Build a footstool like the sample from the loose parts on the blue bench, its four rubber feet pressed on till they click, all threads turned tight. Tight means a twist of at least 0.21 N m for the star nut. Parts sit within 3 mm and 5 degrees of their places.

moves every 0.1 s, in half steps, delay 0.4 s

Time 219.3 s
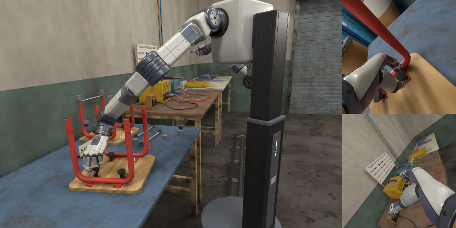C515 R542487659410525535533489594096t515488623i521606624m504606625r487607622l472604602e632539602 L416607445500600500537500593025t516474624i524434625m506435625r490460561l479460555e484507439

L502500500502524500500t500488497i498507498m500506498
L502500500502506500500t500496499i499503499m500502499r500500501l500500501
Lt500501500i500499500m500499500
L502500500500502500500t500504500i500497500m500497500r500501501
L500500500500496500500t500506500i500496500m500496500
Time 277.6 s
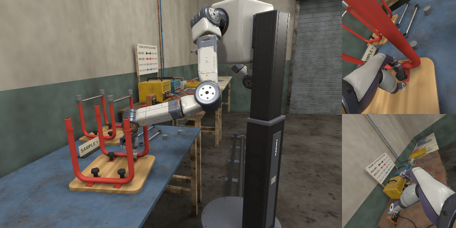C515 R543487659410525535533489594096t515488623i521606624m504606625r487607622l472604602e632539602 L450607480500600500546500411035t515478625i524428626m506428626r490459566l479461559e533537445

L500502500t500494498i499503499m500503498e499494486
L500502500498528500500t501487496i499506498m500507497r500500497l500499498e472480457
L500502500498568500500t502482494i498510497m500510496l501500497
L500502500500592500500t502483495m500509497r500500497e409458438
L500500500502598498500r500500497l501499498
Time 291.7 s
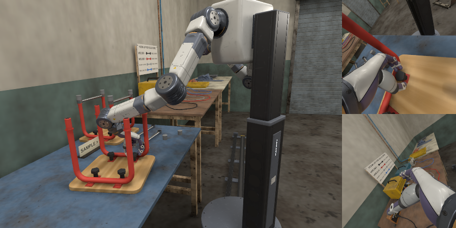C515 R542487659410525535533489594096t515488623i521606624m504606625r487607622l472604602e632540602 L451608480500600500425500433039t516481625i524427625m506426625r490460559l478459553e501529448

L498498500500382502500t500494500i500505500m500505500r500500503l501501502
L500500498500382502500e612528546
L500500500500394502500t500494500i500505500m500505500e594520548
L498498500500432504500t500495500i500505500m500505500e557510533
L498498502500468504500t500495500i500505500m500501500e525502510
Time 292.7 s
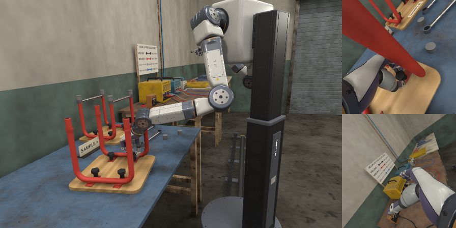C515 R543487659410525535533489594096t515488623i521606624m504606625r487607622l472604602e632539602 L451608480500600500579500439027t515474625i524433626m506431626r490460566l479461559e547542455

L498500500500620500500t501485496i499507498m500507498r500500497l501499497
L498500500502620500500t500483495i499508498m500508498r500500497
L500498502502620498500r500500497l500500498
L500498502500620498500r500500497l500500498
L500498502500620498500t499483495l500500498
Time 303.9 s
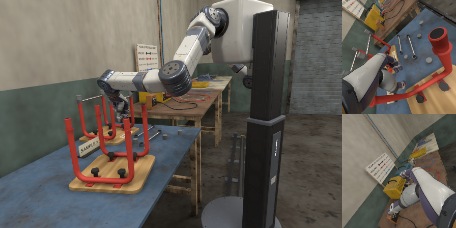C515 R543487659410525535533489594096t515488623i521606624m504606625r487607622l472604602e632539602 L436566500488599503485501401032t515477625i523430626m506430625r490460566l478461560e503517433

L549476607500460504500e489544553
L553502605500458502500e500558568
L553524601502458500500e515566582
L550548591504458498500e537572585
L545564578506458497500e555570585
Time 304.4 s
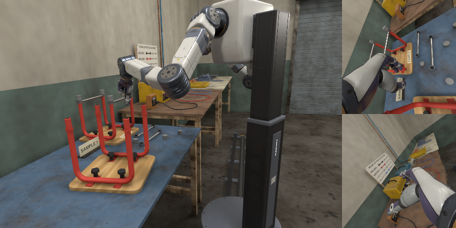C515 R543487659410525535533489594096t515488623i521606624m504606625r487607622l472604602e632539602 L441551523482598497521501402032t515477625i523430626m506429625r490460566l478461560e502520436

L538578566506460495500e569564578
L533588559508460495500e576554573
L528596551509460493500e579544567
L522602544509462493500
L521610538509462491500e560522553
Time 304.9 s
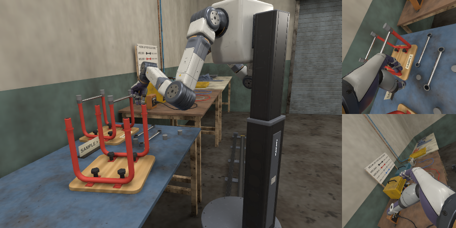C515 R543487659410525535533489594096t515488623i521606624m504606625r487607622l472604602e632539602 L454561546485599493555503417032t515477625i523430626m506429625r490460566l478461560e507537456

L517614534509462491500e527512534
L512610525507464493500e506506525
L508602519505468492500e494502522
L505576510505476494500e494502518
L502550504502484498500e491500509
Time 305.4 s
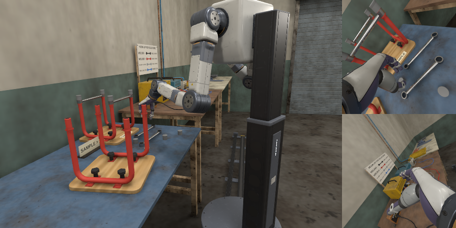C515 R543487659410525535533489594096t515488623i521606624m504606625r487607622l472604602e632539602 L461587558495600497580503440032t515477625i523430626m506429625r490460566l478461560e525547473

L500524500
hold
hold
hold
hold
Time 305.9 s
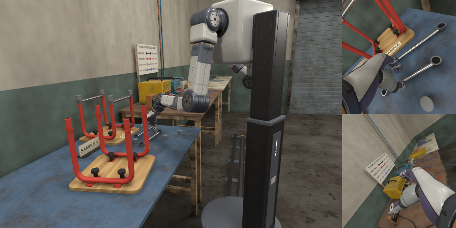C515 R543487659410525535533489594096t515488623i521606624m504606625r487607622l472604602e632540602 L463607562500600500591500459032t515477625i523430626m506429625r490460566l478461560e525548479

hold
hold
hold
L498498500
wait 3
L502512500
L502524500
L502534500
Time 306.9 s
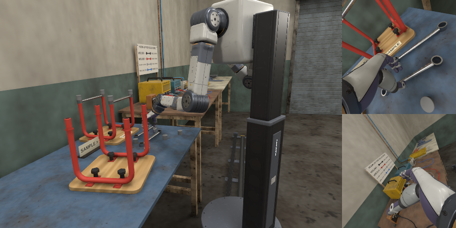C515 R543487659410525535533489594096t515488623i521606624m504606625r487607622l472604602e632539602 L462607562500600500591500459032t515477625i523430626m506429625r490460566l478461560e524548479

L500536500e488498503
L500536500500498498500e480496498
L498532500e480496498
L500524500e490498503
L500516500
L500508500
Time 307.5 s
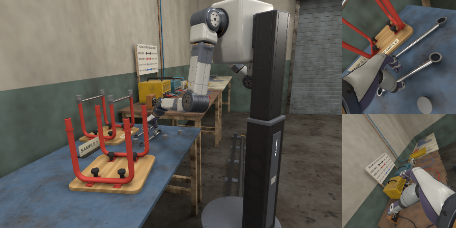C515 R543487659410525535533489594096t515488623i521606624m504606625r487607622l472604602e632539602 L463614562500600500591500459032t515477625i523430626m506429625r490460566l478461560e523548479

hold
hold
Lt500494500i500506500m500505500
hold
Lt500494500i500506500m500505500
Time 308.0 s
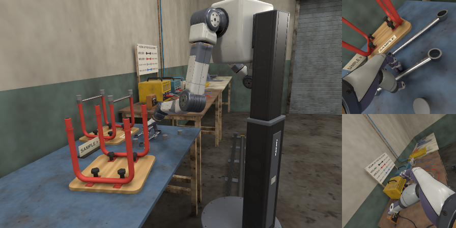C515 R543487659410525535533489594096t515488623i521606624m504606625r487607622l472604602e632539602 L462618562500600500592500460032t515477625i523430626m506429625r490460566l478461560e521547480

Lt500495500i500506500m500505500
Lt500495500i500506500m500505500
Lt500495500i500506500m500505500
Lt500495500i500506500m500505500
Lt500500499i500501500m500505500
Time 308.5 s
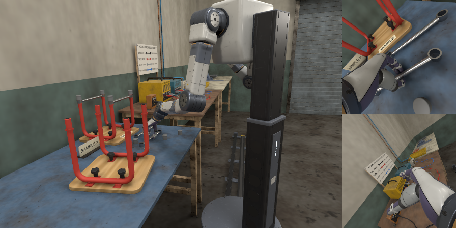C515 R543487659410525535533489594096t515488623i521606624m504606625r487607622l472604602e632539602 L462618562500600500592500460019t515470625i523436626m506435625r490460566l478461560e521547480

Lt500494498i500504498m500502499
Lt501487496i499507497m500504497r500500498l501500498
Lt502479493i498510496m500506496r500500497l501500497
Lt502479493m499508497
L500498500i498510497m499508497r500500497l501500497
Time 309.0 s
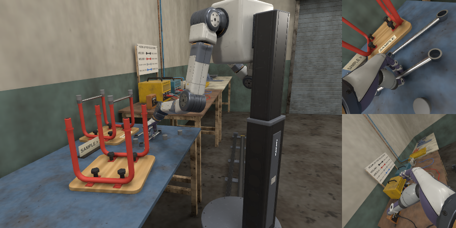C515 R543487659410525535533489594096t515488623i521606624m504606625r487607622l472604602e632539602 L462618562500600500592500460013t515469625i524441626m506441626r490460566l478461560e521547480

L500490500r500500497
L500478500i498511496m500508496l500500498
L500460500r500500497l500500498
L500448500
L500452500r499500497l500499498
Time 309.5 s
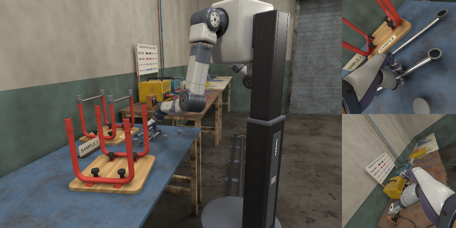C515 R543487659410525535533489594096t515488623i521606624m504606625r487607622l472604602e632539602 L463618562500600500592500460010t515466624i524441626m506441625r491460563l479461556e521547480

L500466500
L500482500
Lr500499498l500499498
hold
hold
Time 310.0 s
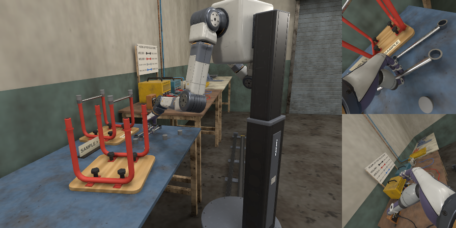C515 R543487659410525535533489594096t515488623i521606624m504606625r487607622l472604602e632539602 L463608562500600500592500460010t515466624i523441626m507441625r490460559l479460553e521547478

L498486496500498502500r500498499l500499499
L497470490502494504500
L490446473503488508500
L484428456505482510500
L477416440505478512500e514494455
L474414431505476512500e512490451
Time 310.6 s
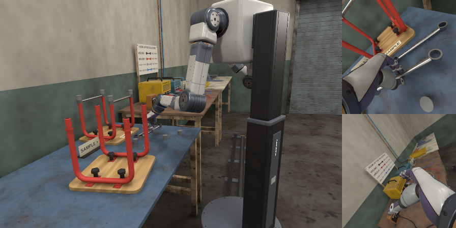C515 R542487659410525535533489594096t515488623i521606624m504606625r487607622l472604602e632539602 L462606562500600500592500460010t515466624i523441626m507441625r490459556l478459551e521547477

L472414427505478512500e510488451
L472414425505480508500e508488455
L471416423503480506500e500486456
L469418421502482502500
L469420419500486498500
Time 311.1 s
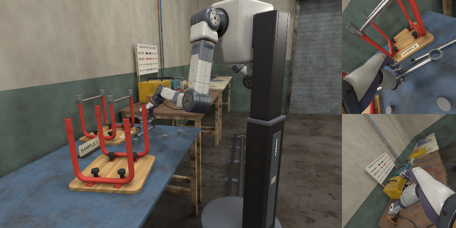C515 R543487659410525535533489594096t515488623i521606624m504606625r487607622l472604602e632539602 L458589550491599503596510475010t515466624i523441626m507441625r490458556l478458551e525546468

L471424417498488496500
L473426413497490494500
L476428412495492490500
L484434406493496487500
L491438401493498487500e487460441
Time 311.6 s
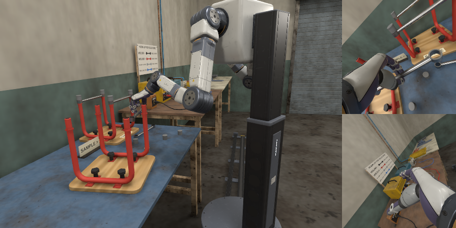C515 R543487659410525535533489594096t515488623i521606624m504606625r487607622l472604602e632539602 L450567530486599505599514491010t515467624i523441626m507441625r490458556l478458551e524542456

L503448396495502490500e510458435
L513456395497504492500e532460436
L523464392497504492500e557464441
L531470392499504494500e577464446
L539478393500506496500e598464452
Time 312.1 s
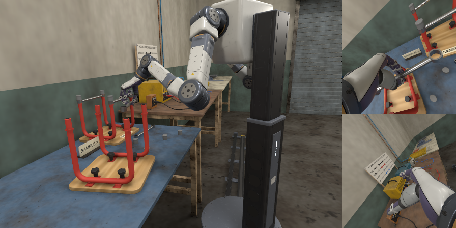C515 R542487659410525535533489594096t515488623i521606624m504606625r487607622l472604602e632539602 L445550507494600500600506497010t515466624i523441626m507441625r490458556l478458551e520534444

L545486394502508498500e610462461
L547490400502508500500e613460474
L544494409502506502500t504480493e605478497
L536500433e579502519
L524506458e550508522
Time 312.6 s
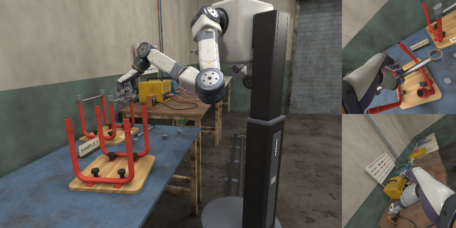C515 R542487659410525535533489594096t515488623i521606624m504606625r487607622l472604602e632539602 L451542480500600499600500492010t515466624i523441626m507441625r490458556l478458551e536524429

L510504481500500500500e523502510
hold
hold
hold
hold
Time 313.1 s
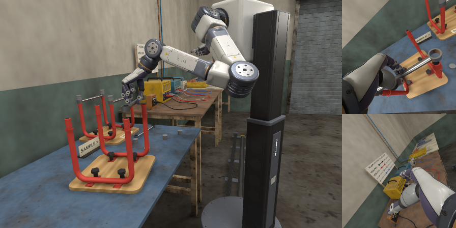C515 R543487659410525535533489594096t515488623i521606624m504606625r487607622l472604602e632539602 L462541459499600501599501488010t515467625i523441626m507441625r490458556l478458551e559520429

L500506502
L500516500500502500500
L500524500500502498500
L502524500500502498500
L502520500
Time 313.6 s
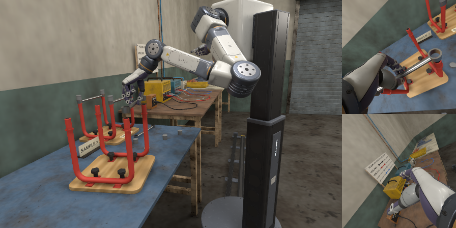C515 R543487659410525535533489594096t515488623i521606624m504606625r487607622l472604602e632539602 L462541459499600501599501488010t515467625i523441626m507441625r490458556l478458551e559520429

L500514498
L500510500
L500506500
L500504500
hold
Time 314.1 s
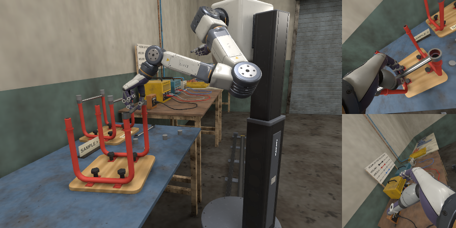C515 R542487659410525535533489594096t515488623i521606624m504606625r487607622l472604602e632539602 L462547459500600501599500487010t515467625i523441626m507441625r490458556l478458551e561521431

hold
hold
L500502500502500500500
L500504500504500500500
L500506500506500499500
L500506500
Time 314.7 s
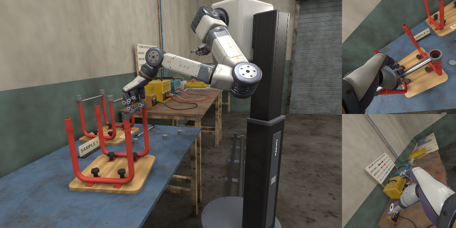C515 R543487659410525535533489594096t515488623i521606624m504606625r487607622l472604602e632539602 L462548459500600501599500487010t516467625i523441626m507441625r490458556l478458551e561522431

hold
L500502500502500500500
L500500500
hold
hold
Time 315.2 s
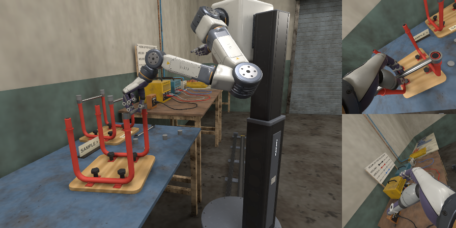C515 R543487659410525535533489594096t515488623i521606624m504606625r487607622l472604602e632539602 L462549459501600504599500487010t516467625i523441626m507441625r490458556l478458551e562522432

L500504498502500502500
L502510498504500504500
L502520498506500505500t502480493i499510497m499507497
L502528498
L500528498
L498516500t500491497i498510496m500503499
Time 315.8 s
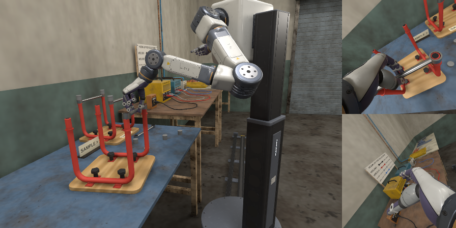C515 R543487659410525535533489594096t515488623i521606624m504606625r487607622l472604602e632539602 L462549459500600505599500486010t516467625i523441626m507441625r490458556l478458551e562522432

L500508500t500494498
Lt500492497i499506498
Lm500502499
Li499506498
Lt501491497
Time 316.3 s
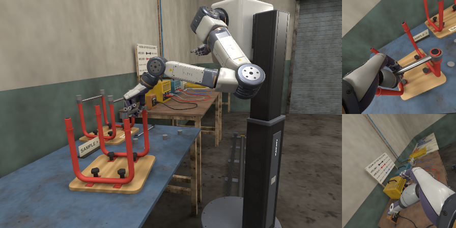C515 R542487659410525535533489594096t515488623i521606624m504606625r487607622l472604602e632539602 L462555459498600507599503486000t516454621i524446625m506447622r490458556l478458551e565523435

L500502500t500496499i499503499m500501500
Lt500501500i499500500m500500501
Lt500502500i500498500m500498500
Lt500504500i500496500m500496500
Lt500512501i501488500m500488501r500501502l500501501
Lt499515502i500489500m500488502r500503504l501503503
Lt499514502i500491500m500490502r500502508l500501504
Ll500501503
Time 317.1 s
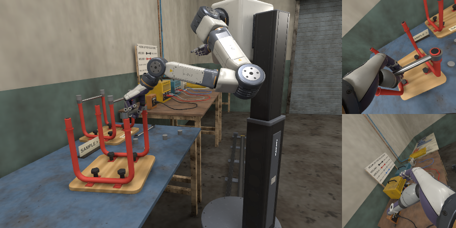C515 R543487659410525535533489594096t515488623i521606624m504606625r487607622l472604602e632539602 L462555459498600507599503486000t516456622i524444625m506446623r490457556l478458551e565523435

L500502500t500505501r500501507l500499504
Lm500499501r500500507l501501505
L500498500r500500508l501501504
L500486500t500501500m500499500r499498507
L498476500
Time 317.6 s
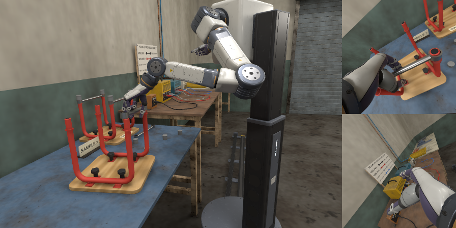C515 R543487659410525535533489594096t515488623i521606624m504606625r487607622l472604602e632539602 L462555459498600507599503486024t515472624i524432625m506433625r490460562l478460555e565523435

L498470500r500500501
L500476500r500500499
L502486500r500500498
Lr500500498
Lr500500498
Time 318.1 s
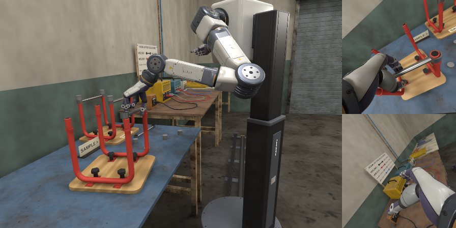C515 R542487659410525535533489594096t515488623i521606624m504606625r487607622l472604602e632539602 L462551459498600507599503486027t515474624i524432625m506432625r490459571l479461559e565523434

Lr500500498
L498500498r500500498
L497498488r500500498
L494496473r500500498
L492494459
L488494449
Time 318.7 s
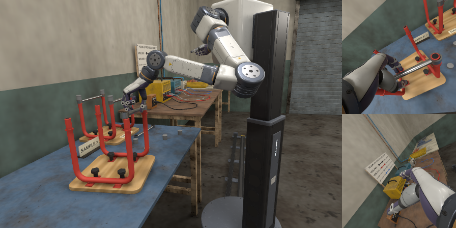C515 R542487659410525535533489594096t515488623i521606624m504606625r487607622l472604602e632539602 L462549459498600507599503486027t515474624i524432625m506432625r490460568l479461559e564522433

L487492443
L487492443
L488492453
L491496467
L496498482
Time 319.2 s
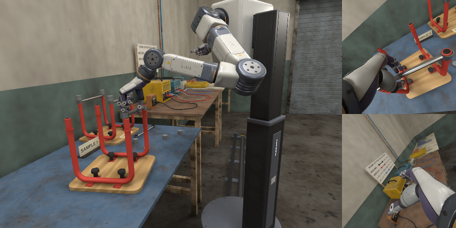C515 R543487659410525535533489594096t515488623i521606624m504606625r487607622l472604602e632539602 L460548450498600508599503486027t515474624i524432625m506432625r490460566l479461559e563519430

hold
hold
L500500500t500496500i500503500m500505500
hold
Lt500496500
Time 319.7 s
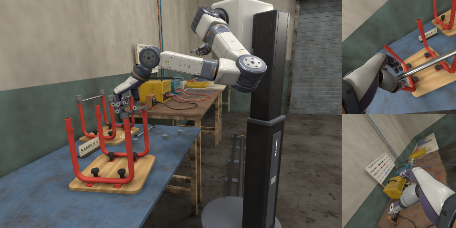C515 R543487659410525535533489594096t515488623i521606624m504606625r487607622l472604602e632539602 L458546441498600508599503486027t515474624i524432625m506432625r490460566l479461559e562515426

Lt500496500i500503500m500505500
Li500503500m500505500
Lt500497500i500503500
Lt500496500i500503500m500505500
Lt500501500i500503501m501500500
Li500503501
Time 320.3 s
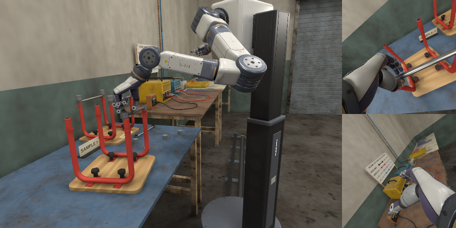C515 R543487659410525535533489594096t515488623i521606624m504606625r487607622l472604602e632539602 L458546441498600507599503486019t515470624i524435625m506437625r490460566l479461559e562515426

Li500504500m500499499
Li500506500
Li500506500
Lt500495499i499503499m500502499
Lt501485496i498506497m500507498r500500497l500500498
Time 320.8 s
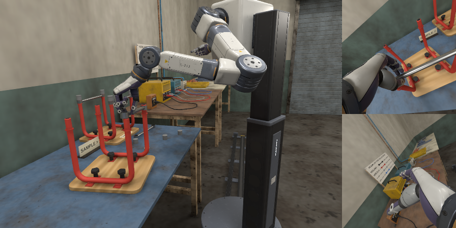C515 R543487659410525535533489594096t515488623i521606624m504606625r487607622l472604602e632539602 L458546441498600507599503486014t515469624i524440626m507440626r490460566l479461559e562515426

Lt502475492i497510495m499511496
L500500500t503475490i497512494m499510495r500500497l501500497
Lt503475490i498513495m499511495r500500497
L500502498r500500497l501499498
L502504498t502478492i498511496r500500497l501499498
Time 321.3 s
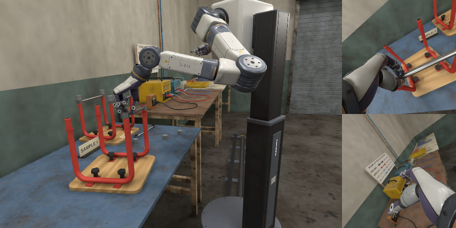C515 R543487659410525535533489594096t515488623i521606624m504606625r487607622l472604602e632539602 L458546441498600507599503486011t515469624i524443626m506441624r490460566l479461559e562515426

L504508496t501485495i498506498m500507497r500500497l500500498
L506514495t500494498i499502499m500504498l500500498
L505518494t500499500i500499500m500501500r500499499l500499499
L504520496
L504522496t500500501r500499501l500500502
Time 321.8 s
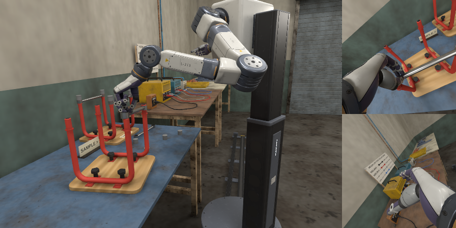C515 R543487659410525535533489594096t515488623i521606624m504606625r487607622l472604602e632539602 L458545441498600507599503486000t516461622i523448624m506444624r490460561l479460555e562515426

L502524496r500500502
hold
hold
L500510496l501500501
L498500498l500500501
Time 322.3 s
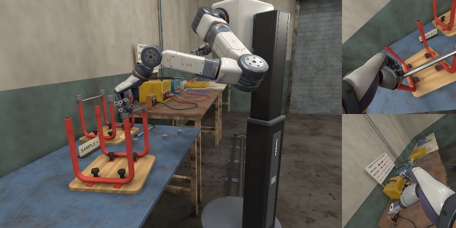C515 R543487659410525535533489594096t515488623i521606624m504606625r487607622l472604602e632539602 L458545441497600507599504486001t516460622i523446624m506442625r490459560l479459554e563515427

L498498500m500501500l500500501
Lt500501500i500499500m500499500l500500499
Lt500503500i500496500m500496500l500500499
L500500500t500505500i500494501m500494500
Lt499509500i500490501m500492500r500500502l500500502
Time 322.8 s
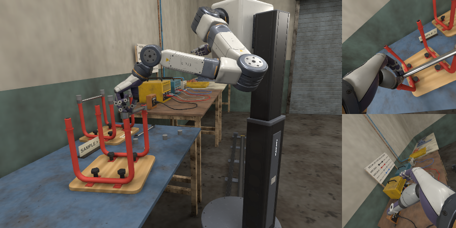C515 R543487659410525535533489594096t515488623i521606624m504606625r487607622l472604602e632540602 L458545441498600507599503486001t516461623i523447624m506443625r490459561l478460556e563515426

Lt499507501m500495500l501501502
Lt499505501i501494500l501501503
Lt500503501r500500502l501501502
L500504498r500500502l500500502
L498510496
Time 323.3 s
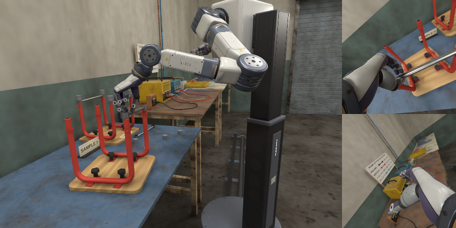C515 R543487659410525535533489594096t515488623i521606624m504606625r487607622l472604602e632539602 L458545441498600507599503486015t515468623i523439625m506435625r490459562l478460556e562515426

L497514494r500500502
L497514494
hold
hold
hold
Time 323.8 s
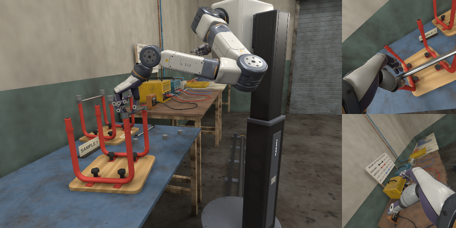C515 R543487659410525535533489594096t515488623i521606624m504606625r487607622l472604602e632539602 L458546441498600507599503486022t515472624i524435625m506434625r490459565l479461559e562515426

Lt500495500i500503501m500504501
hold
Lt500495500i500504500m500504500
Lt500500499i500506500m500506500
Lt500501500i500506500m500506500
Li500506500m500501500
Lt501492499i499502499m500501499r500500499
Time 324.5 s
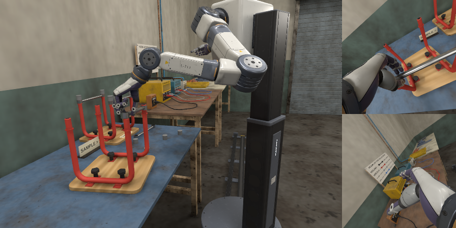C515 R543487659410525535533489594096t515488623i521606624m504606625r487607622l472604602e632539602 L458547440498600507599503486017t515469625i524437626m506437626r490459566l479461559e562515426

Lt502481494i498504497m500504496r500500497l500500498
Lt503473490i498508496m499510495l501500497
Lt503474489i498511495m499511494r500500497
Lt503476490i498512495m499513494r500500497l501499497
L502500498t503477491
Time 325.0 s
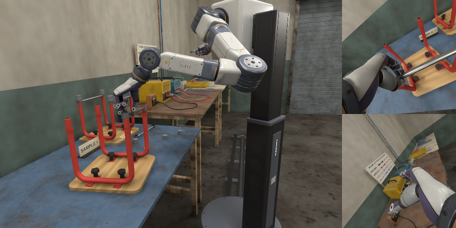C515 R543487659410525535533489594096t515488623i521606624m504606625r487607622l472604602e632539602 L458547440498600507599503486013t515470625i524442626m506441626r490459566l479461559e562515426

Lr500500497l500500498
L504500496i498512496r500500497l500500498
L504500496
L504500496m500512495r500499497l500499498
hold
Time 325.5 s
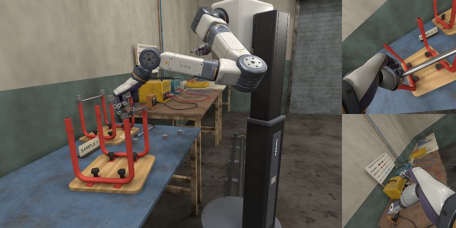C515 R542487659410525535533489594096t515488623i521606624m504606625r487607622l472604602e632539602 L458547440498600507599503486010t515466624i524441625m506441625r490459562l479460555e563515426

hold
Lt501476490r499499498l500499499
hold
hold
L500500496t502472488i497514494m498514493r500499499
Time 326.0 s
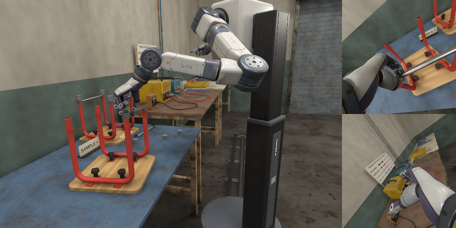C515 R543487659410525535533489594096t515488623i521606624m504606625r487607622l472604602e632539602 L459547440498600507599503486010t516466624i524441625m507441625r491459557l479459552e564515427

Li497515494
L501502494t502471488
L501504492
L501508492
L501510494
L499512494
hold
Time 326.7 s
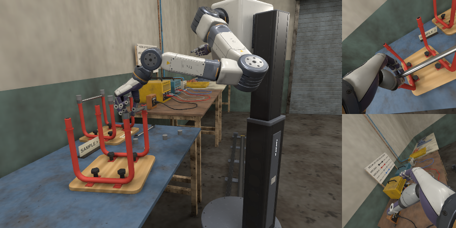C515 R543487659410525535533489594096t515488623i521606624m504606625r487607622l472604602e632539602 L459548440498600508599503486010t516466624i524441625m505441625r490457556l478459551e564515427

L501512494
hold
hold
L498506496
L498502498t500478492i497511496m500511495
